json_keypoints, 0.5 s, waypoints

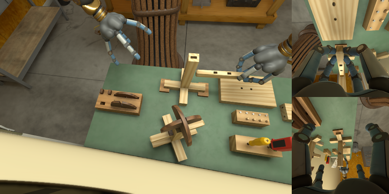R 477 -135 266, 20 54 -82, -47 79 40, 195, tips 0 -110 179, 110 0 178, 0 110 179, -110 0 178. L 622 393 188, -5 -29 -96, 84 51 -20, 28, tips 0 24 177, 24 -5 177, 3 -24 177, -23 3 177. Base. Camera 990 -24 802, -41 -7 -91, 1 100 -8
{"right": {"points": [452.9, -200.0, 363.9, 527.7, -220.2, 222.5, 426.8, -50.7, 308.9], "thumb": [0.0, -109.7, 179.0], "index": [109.7, 0.0, 178.5], "middle": [0.1, 109.6, 178.9], "ring": [-110.1, 0.0, 178.4]}, "left": {"points": [627.3, 428.3, 302.2, 641.9, 405.4, 182.9, 601.7, 380.9, 192.3], "thumb": [0.0, 23.5, 177.3], "index": [24.5, -4.9, 176.9], "middle": [3.4, -24.0, 176.9], "ring": [-23.3, 2.7, 176.8]}, "base": [0.0, 0.0, 0.000]}

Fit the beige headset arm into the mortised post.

{"right": {"points": [453.6, -200.5, 363.7, 528.4, -220.5, 222.3, 427.5, -51.1, 308.9], "thumb": [0.0, -109.6, 179.3], "index": [109.6, 0.0, 178.6], "middle": [0.1, 109.3, 178.3], "ring": [-110.0, 0.0, 178.5]}, "left": {"points": [629.6, 417.5, 300.9, 637.5, 390.3, 183.2, 610.2, 373.7, 189.7], "thumb": [2.0, 13.4, 171.6], "index": [11.6, 8.2, 170.9], "middle": [-9.2, -12.0, 170.9], "ring": [-11.1, -9.3, 169.9]}, "base": [-0.4, -0.5, 0.000]}
